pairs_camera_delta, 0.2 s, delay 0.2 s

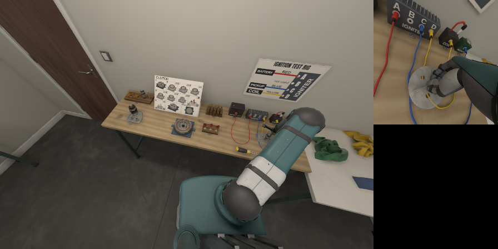R 622 101 965, -14 66 74, 74 -43 52, 17, tips 16 33 124, 24 63 125, 6 66 126. Base. Head 1 54. Camera 876, 0 -59 -81

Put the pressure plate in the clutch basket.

position x=+0 y=+0 z=+0 rotation rx=-0.3 ry=-0.3 rz=-2.2 grip=-15 thumb thumb_x=-1 thumb_y=+13 thumb_z=-4 index index_x=-1 index_y=-7 index_z=-2 middle middle_x=+0 middle_y=-7 middle_z=-3 | base forward=+0 left=+0 turn_left=+0.0 | head pan=-0.1 tilt=-0.1
